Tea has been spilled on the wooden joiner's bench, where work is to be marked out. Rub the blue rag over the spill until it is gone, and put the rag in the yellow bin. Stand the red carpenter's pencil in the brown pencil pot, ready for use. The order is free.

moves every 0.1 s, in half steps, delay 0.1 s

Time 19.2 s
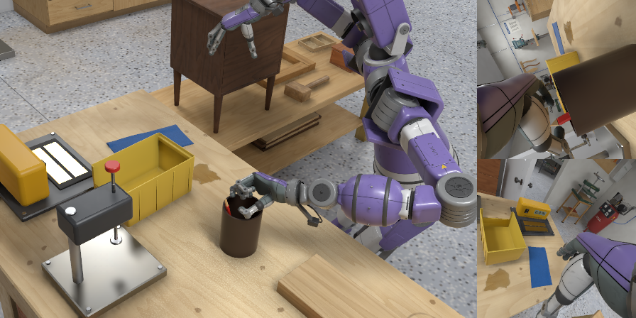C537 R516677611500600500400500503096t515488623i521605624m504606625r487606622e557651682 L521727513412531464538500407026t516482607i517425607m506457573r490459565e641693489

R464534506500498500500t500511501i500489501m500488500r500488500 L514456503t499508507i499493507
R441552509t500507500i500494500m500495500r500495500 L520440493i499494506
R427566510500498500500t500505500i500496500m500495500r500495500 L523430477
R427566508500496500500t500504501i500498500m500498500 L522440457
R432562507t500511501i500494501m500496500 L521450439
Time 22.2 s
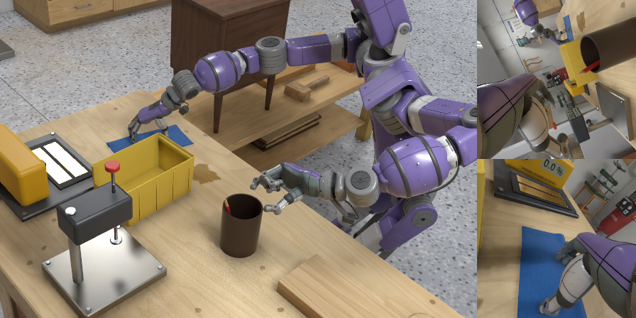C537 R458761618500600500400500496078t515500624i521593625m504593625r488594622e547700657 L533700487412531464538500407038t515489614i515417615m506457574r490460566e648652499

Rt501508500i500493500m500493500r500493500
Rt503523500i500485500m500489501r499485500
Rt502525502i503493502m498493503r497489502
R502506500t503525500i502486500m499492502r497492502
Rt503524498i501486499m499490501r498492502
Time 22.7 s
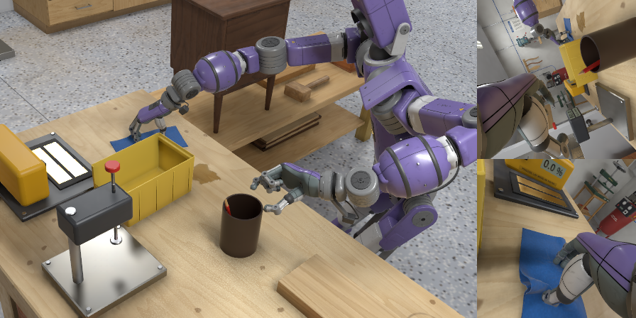C537 R458761618500600500400500496047t517522626i523582627m503585627r485582623e547700656 L533700487412531464538500407038t515489614i515417615m506457574r490460566e648652499

Rt504525496i499485498m500489500r500490501
Ri499488499m500489500r501490500
Rt501510498i499489499m501489500r502489499
Ri499489498m501489499r502489499
Ri499488497m501489499r501489499
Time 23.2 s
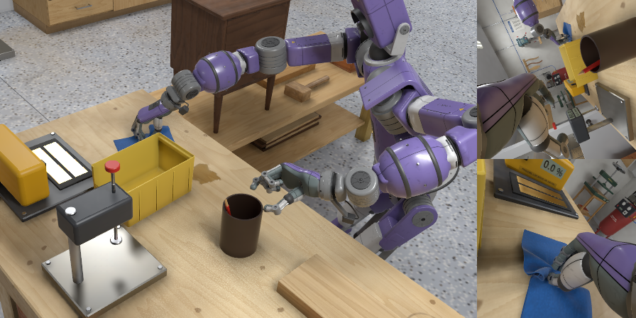C537 R458761618499600500400499496006t520545623i522562625m503569626r486566623e547700657 L533700487412531464538500407038t515489614i515417615m506457574r490460566e648652499

Ri499488496m501489498r501490498
Ri499488497m500490498r501493498
Ri499488496m500490497
Ri499488496m500491497
Ri499487495
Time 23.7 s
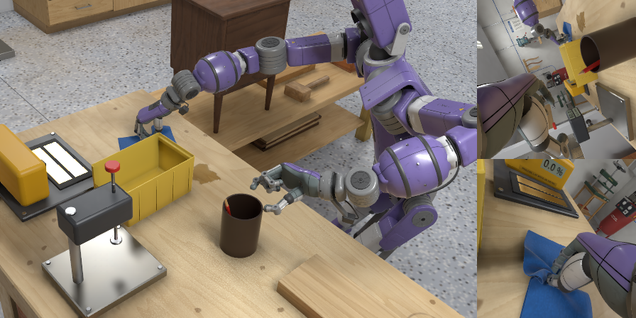C537 R458761618500600500400500496001t520541624i521558624m504555624r488555621e547700656 L533700487412531464538500407038t515489614i515417615m506457574r490460566e648652499

hold
hold
hold
hold
hold
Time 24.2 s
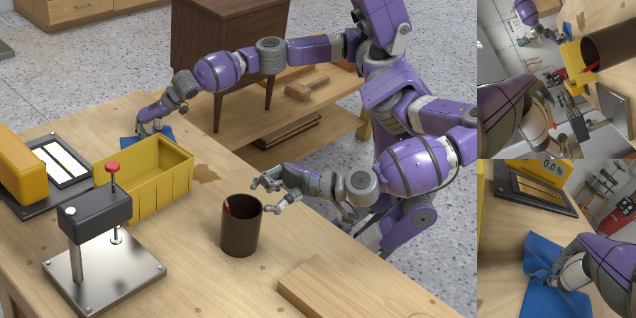C537 R458761618500600500400500496000t520540624i521557624m504553623r488555621e547700656 L533700487412531464538500407038t515489614i515417615m506457574r490460566e648652499

hold
R519506487500492500500
R540506470500482500500
R558506455500474498500
R571506444500470498500
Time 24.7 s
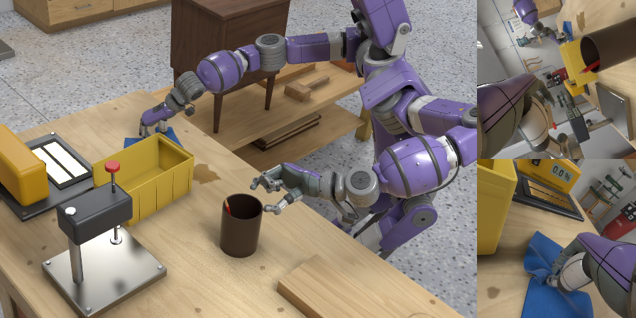C537 R465761613500600500401500485000t520540624i521557624m504553623r488555621e547699664 L533700487412531464538500407038t515489614i515417615m506457574r490460566e648652499

R575506438500468498500
R577506438500468498500
R577504438500470498500
R577504436500474498500
R575504438500480500500
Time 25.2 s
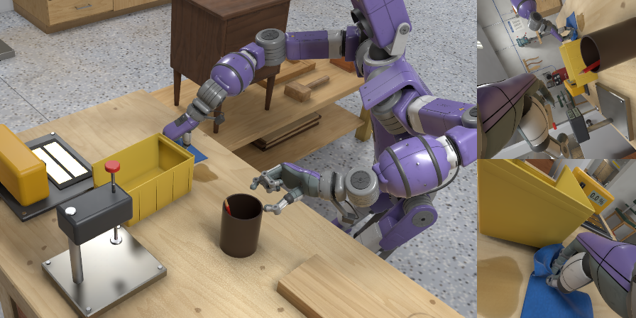C537 R484761597500600500409500459000t520539624i521556624m504553623r488555621e547699669 L533700487412531464538500407038t515489614i515417615m506457574r490460566e648652499

R577504434500486500500
R575504434
R576504432500498498500
R574504432
R574504432
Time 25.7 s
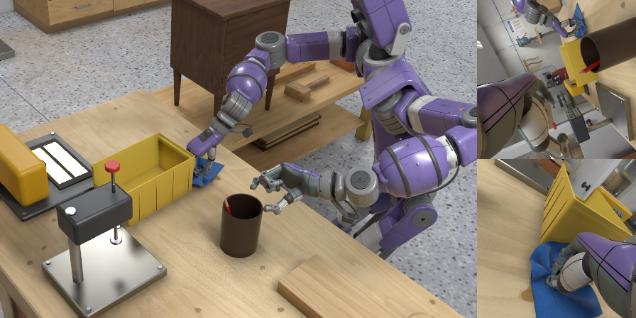C537 R504761580500600500411500454000t520539624i521556624m504553623r488555621e547700663 L533700487412531464538500407038t515489614i515417615m506457574r490460566e648652499

R576504432
R573504436
R570506454e506520464
R563504473e507526484
R548504506
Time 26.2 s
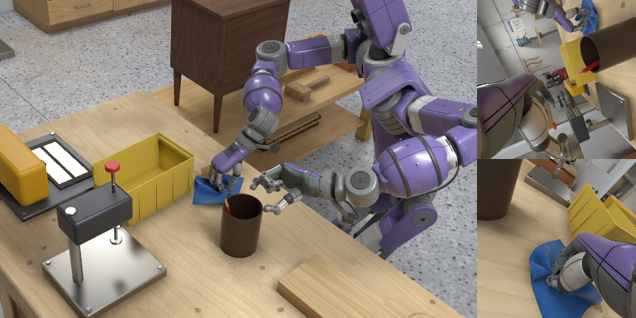C537 R521761566500600500411500454000t520539624i521556624m504553623r488555621e548703654 L533700487412531464538500407038t515489614i515417615m506457574r490460566e648652499

R526504533
R489504554
R459504564
R438504569
R430504569
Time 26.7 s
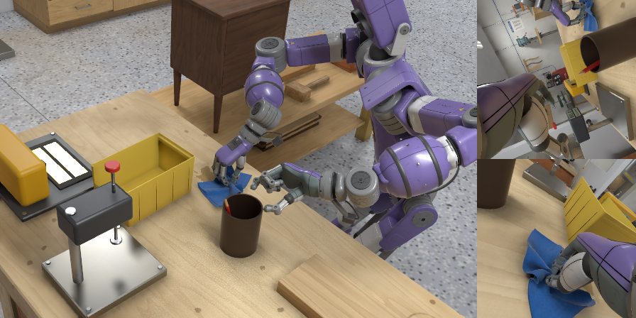C537 R518761579500600500411500454000t521539624i521555624m504552622r488555621e548703665 L533700487412531464538500407038t515489614i515417615m506457574r490460566e648652499

R426504570
R426504570
R426504570
R424504572
R426504568
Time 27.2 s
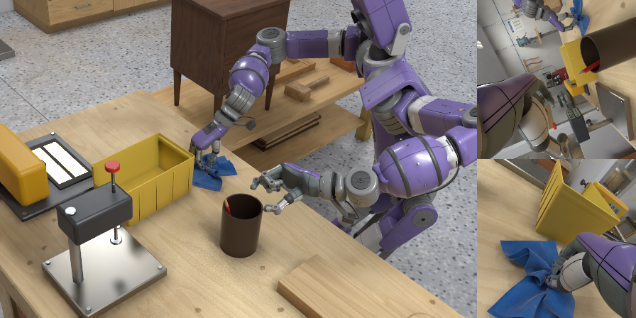C537 R499761596500600500411500454000t521539624i521555624m504552622r488555621e549700677 L533700487412531464538500407038t515489614i515417615m506457574r490460566e648652499

R431504559
R436504535
R448504507
R477504477
R510506454e496512466
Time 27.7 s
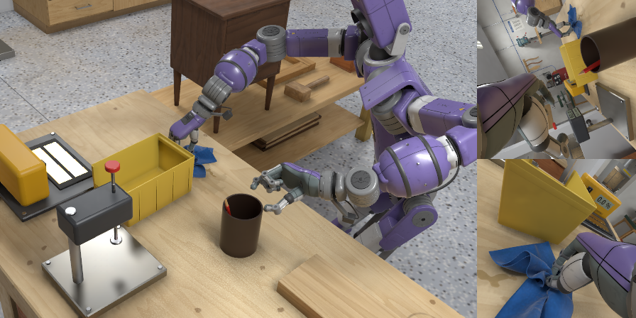C537 R485761601501600500411500454000t520538625i521554623m504551622r488555621e548699675 L533700487412531464538500407038t515489614i515417615m506457574r490460566e648652499

R543506438e500518470
R566506431e499516474
R574506430
R574506432
R574506432
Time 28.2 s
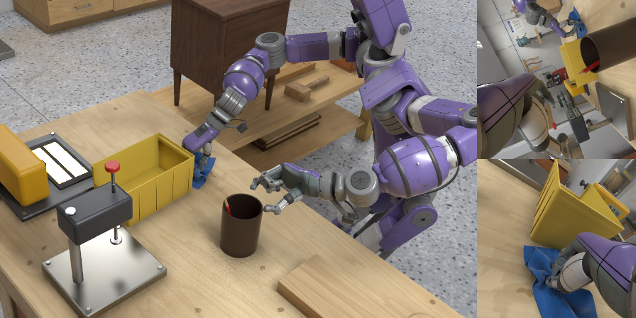C537 R500761585500600500411500454000t520538625i521554623m504552622r488555621e548702667 L533700487412531464538500407038t515489614i515417615m506457574r490460566e648652499

R578506430
R578506432
R573502434
R571492436
R567474437
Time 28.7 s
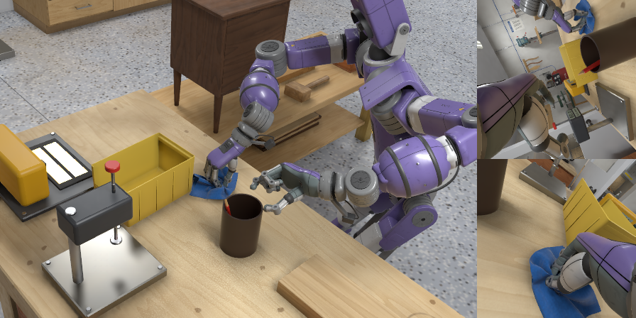C537 R519761568500600500411500454000t520538625i521554623m504552622r488555621e548703655 L533700487412531464538500407038t515489614i515417615m506457574r490460566e648652499

R555448449
R542432462
R531436474
R521456483
R510476491
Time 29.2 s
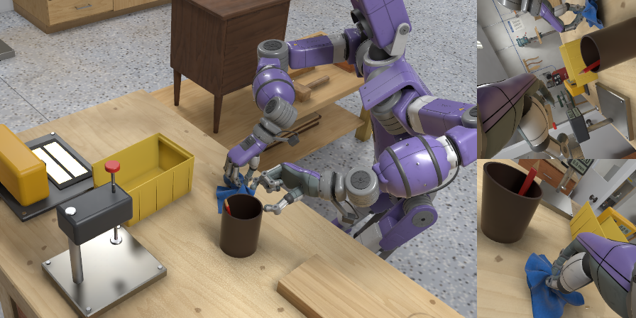C537 R529747558500600500411500454000t520538625i521554623m504552622r488555621e548696646 L533700487412531464538500407038t515489614i515417615m506457574r490460566e648652499

hold
hold
hold
hold
hold
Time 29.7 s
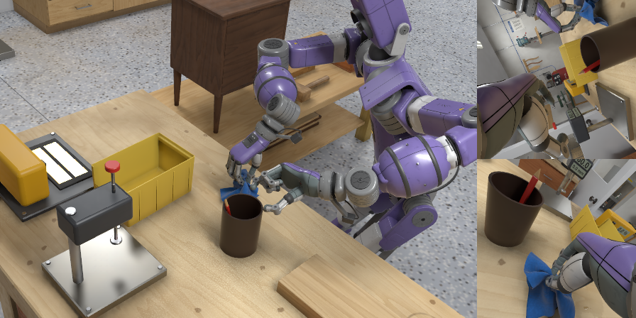C537 R530745558500600500411500454000t520538625i521554623m504552622r488555621e548696646 L533700487412531464538500407038t515489614i515417615m506457574r490460566e648652499

hold
hold
hold
hold
R489512515
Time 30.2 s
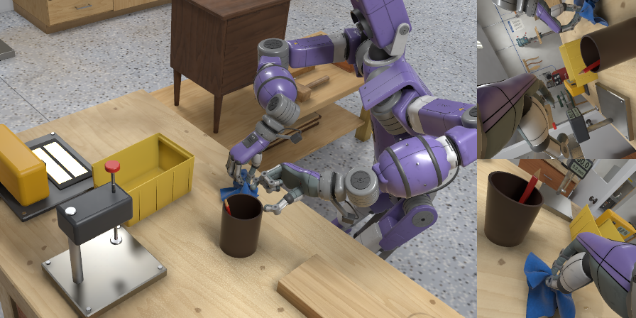C537 R530745558500600500411500454000t520538625i521554623m504552622r488555621e548696646 L533700487412531464538500407038t515489614i515417615m506457574r490460566e648652499

R478524535
R467538554e497524552
R459546564e499530560
R459554556
R462552546
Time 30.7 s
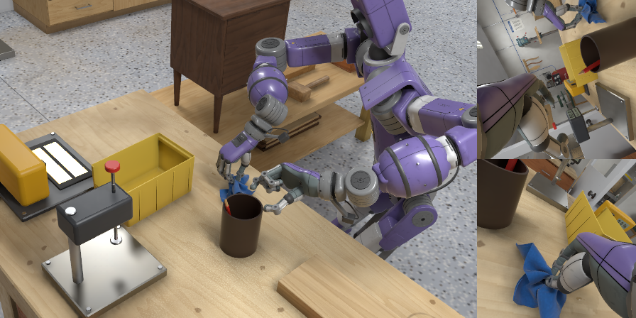C537 R521756571500600500411500454000t520538625i521554623m504552622r488555621e547702658 L533700487412531464538500407038t515489614i515417615m506457574r490460566e648652499

R456538546
R445526553
R437512559
R431508565
R429508566
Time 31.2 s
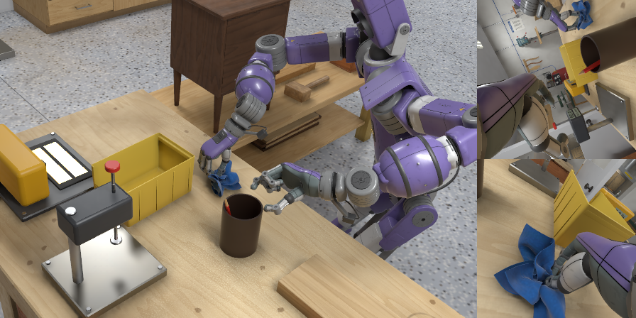C537 R507761584500600500411500454000t521537625i521554623m504551622r488555621e548702669 L533700487412531464538500407038t515489614i515417615m506457574r490460566e648652499

R430508567
R447508561
R465508556
R502508532
R536508502
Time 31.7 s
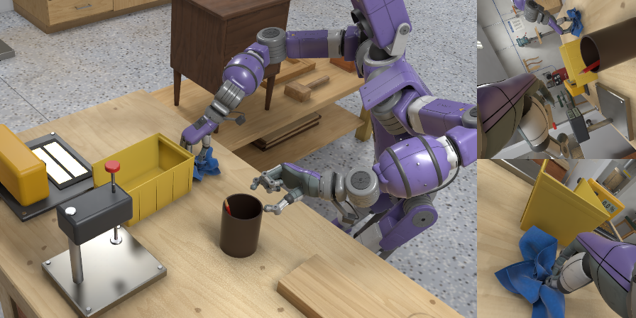C537 R496761598500600499411500454000t521538625i521554623m504551622r488555621e549701678 L533700487412531464538500407038t515489614i515417615m506457574r490460566e648652499

R560508469
R569508447
R573508434
R574508432
R576508432
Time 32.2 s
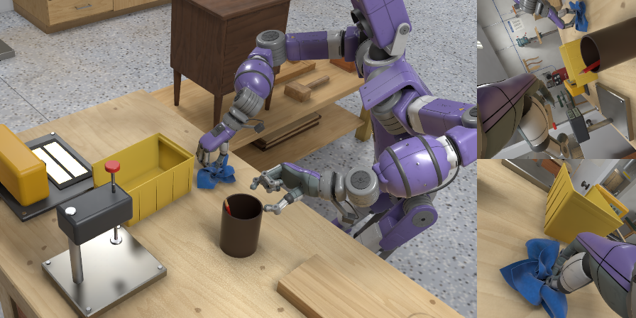C537 R512761586500600500411499454000t520538625i521554623m504551622r488555621e549703672 L533700487412531464538500407038t515489614i515417615m506457574r490460566e648652499

R576506432
R571492436
R565474439
R553448451
R542432462
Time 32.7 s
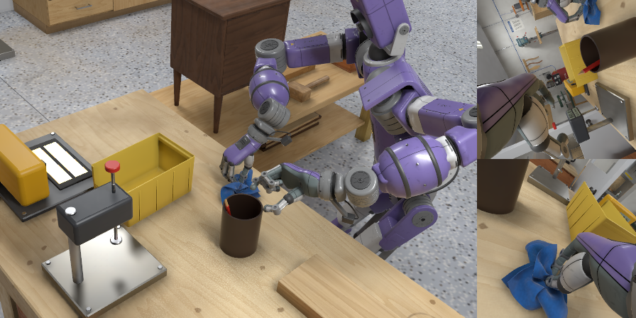C537 R529755571500600500411500454000t520538625i521554623m504551622r488555621e547702659 L533700487412531464538500407038t515489614i515417615m506457574r490460566e648652499

R529440475
R521456481
R510478491
R502492496
hold
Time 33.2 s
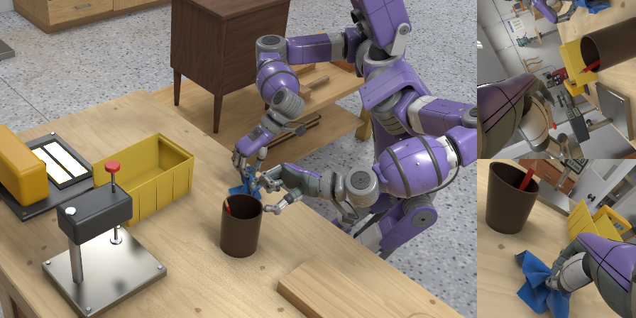C537 R534746567500600500411500454000t520538625i521554623m504551622r488555621e547697654 L533700487412531464538500407038t515489614i515417615m506457574r490460566e648652499

R500500500
hold
hold
hold
hold
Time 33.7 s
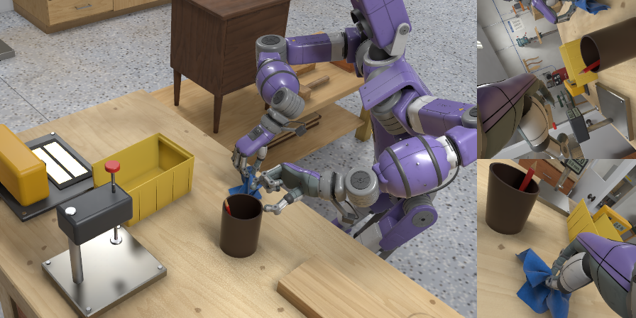C537 R534745567500600500411500454000t520538625i521554623m504551622r488555621e547697654 L533700487412531464538500407038t515489614i515417615m506457574r490460566e648652499

hold
R488482499498500504500
R474462499496498508500
R458440498493498512500e497478512
R450426497491498516500
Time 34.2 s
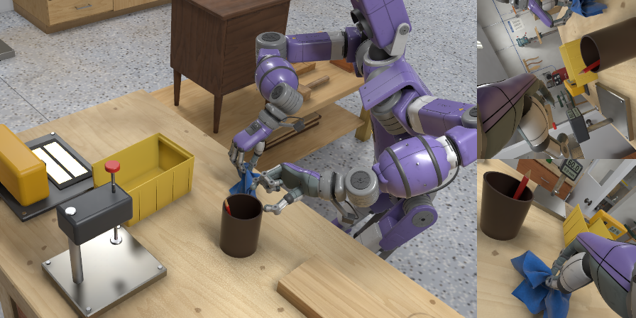C537 R528738566495600497412494453000t520538625i521554623m504551622r488555621e546694656 L533700487412531464538500407038t515489614i515417615m506457574r490460566e648652499

R444418497489496517500
R442414497489496519500
R440414499489496519500
R440416497489496519500
R434422497489498517500
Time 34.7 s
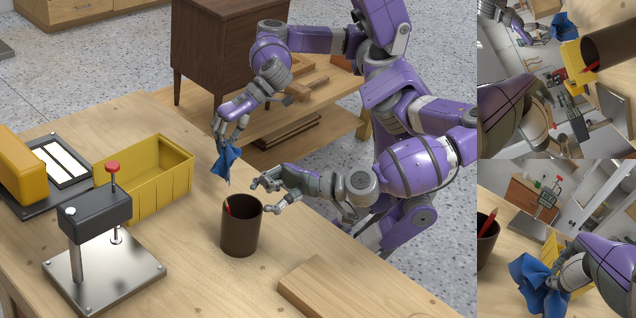C537 R512715565479597487416475452000t520538625i521554623m504551622r488555621e546684659 L533700487412531464538500407038t515489614i515417615m506457574r490460566e648652498

R424430496489498517500
R414442494489498517500
R408456493491498516500
R402470493491496516500
R398482493491496514500
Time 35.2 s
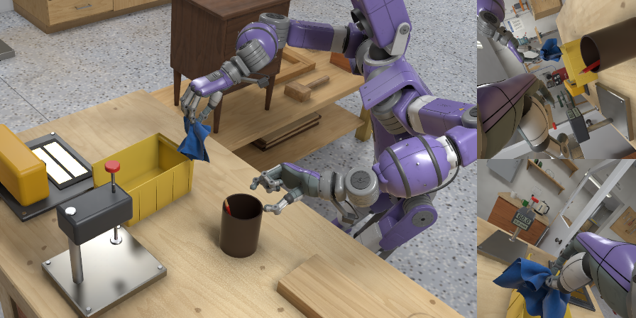C537 R489701563466591478422459452000t520538625i521554623m504551622r488555621e546680657 L533700487412531464538500407038t515489614i515417615m506457574r490460566e648652499

R398500493493498512500
R404518493493500512500e504496460
R426552494493500510500e504506468
R454580498
R478606499
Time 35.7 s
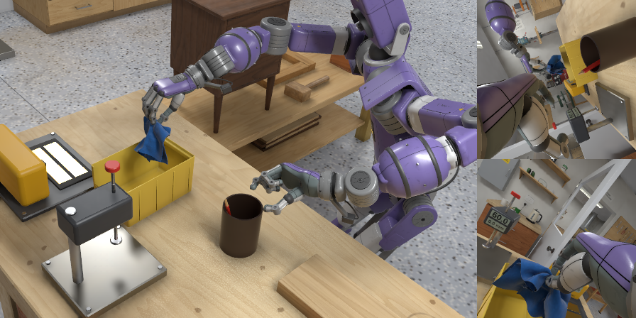C537 R467710562459587474426451454000t520538625i521554623m504551622r488555621e547683648 L533700487412531464538500407038t515489614i515417615m506457574r490460566e648652499

R494608498500500502500
R500604498
R502592500
R502574500
R500552500
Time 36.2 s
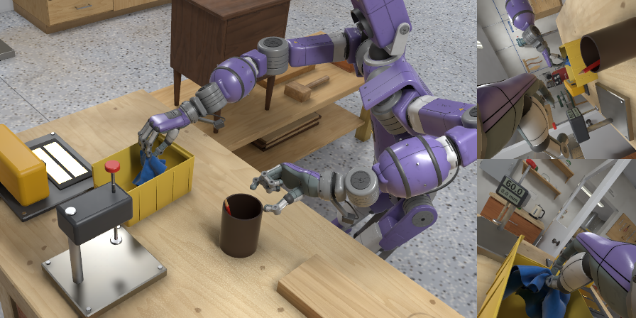C537 R466735562458587473427450454000t520538625i521554623m504551622r488555621e548697646 L533700487412531464538500407038t515489614i515417615m506457574r490460566e648652499

R500526500
hold
hold
hold
hold
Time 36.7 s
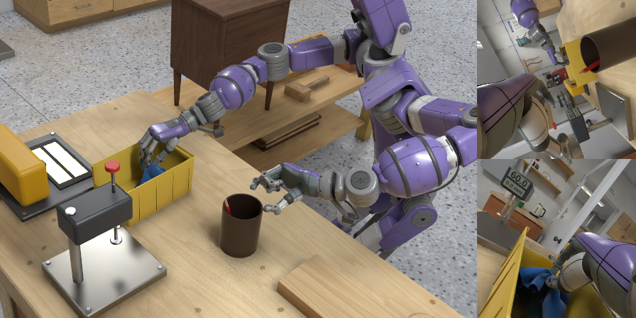C537 R466738562458587473427450454000t520538625i521554623m504551622r488555621e549699646 L533700487412531464538500407038t515489614i515417615m506457574r490460566e648652499

hold
hold
R500498500t495498499i500505502m500508503r500504500
Rt493490500i500512503m500515504r500509500
R500496500t493483499i499520502m501520503r500512500
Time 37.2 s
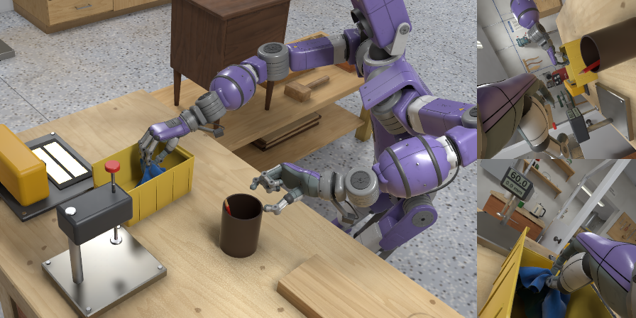C537 R466738562458587473427450454008t517536624i521558625m504558624r488559621e549699646 L533700487412531464538500407038t515489614i515417615m506457574r490460566e648652499

Rt497480500i500520501m500516501r500515500
R500496500t500482500i500517500m500515500r500516501
Rt501484500i500515500m500516500r500519500
R500498500t501488500i500511500m500514500r500514500
R500494500r500510500
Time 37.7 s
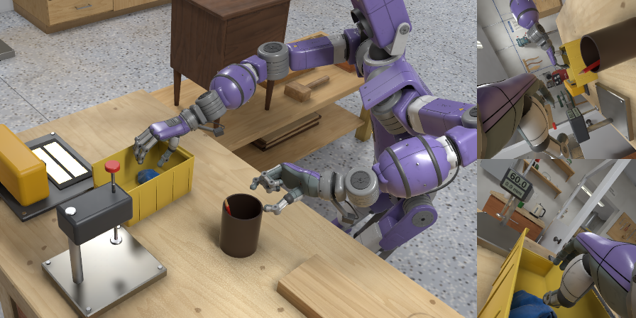C537 R466737562458587474427450454061t514509624i521585626m504584626r488584622e548699646 L533700487412531464538500407038t515489614i515417615m506457574r490460566e648652499

R500478500
R500458500
R500436500
R504424502
R515424511
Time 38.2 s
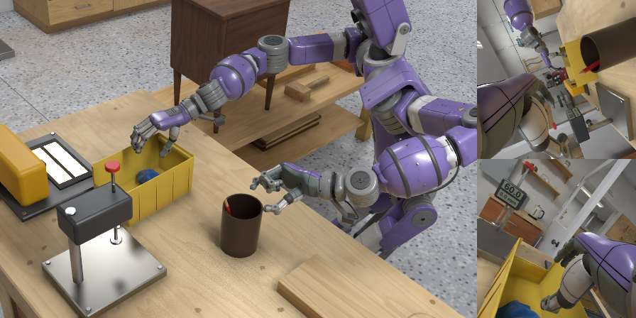C537 R466725562458587474427450454067t515506624i521588626m504588626r487588622e547691648 L533700487412531464538500407038t515489614i515417615m506457574r490460566e648652499

R531428520
R548444533
R560462537
R554476535
R539488524
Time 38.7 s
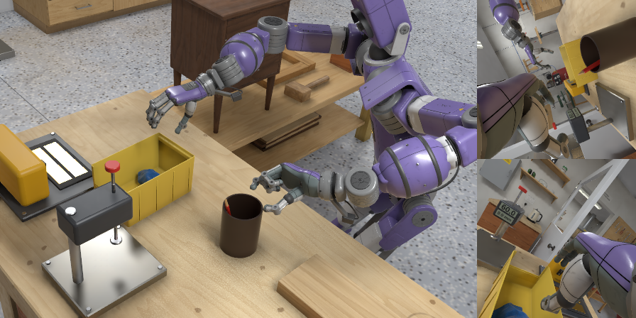C537 R478711569457587473427450454067t515506624i521588626m504588626r487588622e546684664 L533700487412531464538500407038t515489614i515417615m506457574r490460566e648652498

R519496511
hold
R500500500
hold
hold
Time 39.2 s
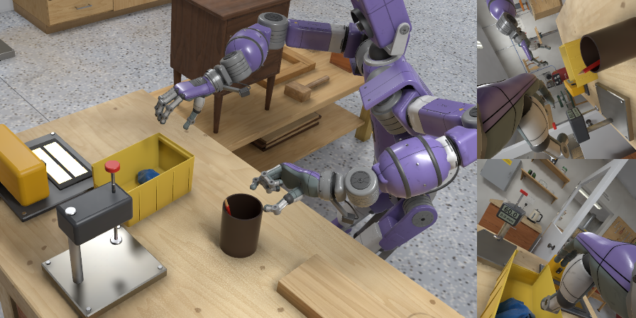C537 R481711571458587473427450454067t515506624i521588626m504588626r487588622e546684666 L533700487412531464538500407038t515489614i515417615m506457574r490460566e648652499

hold
hold
hold
hold
hold
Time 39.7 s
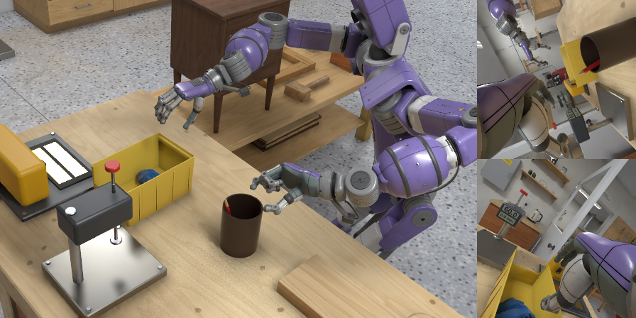C537 R481711571458587474427450454067t515506624i521588626m504588626r487588622e546684666 L533700487412531464538500407038t515489614i515417615m506457574r490460566e648652499

hold
hold
hold
hold
hold
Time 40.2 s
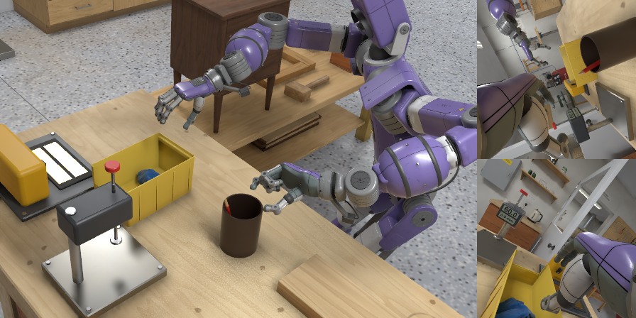C537 R481711571458587474427450454067t515506624i521588626m504588626r487588622e546684666 L533700487412531464538500407038t515489614i515417615m506457574r490460566e648652499

hold
hold
hold
hold
hold
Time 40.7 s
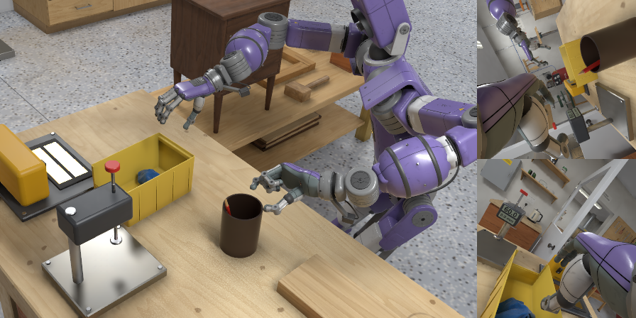C537 R481711571458587474427450454067t515506624i521588626m504588626r487588622e546684666 L533700487412531464538500407038t515489614i515417615m506457574r490460566e648652499

done
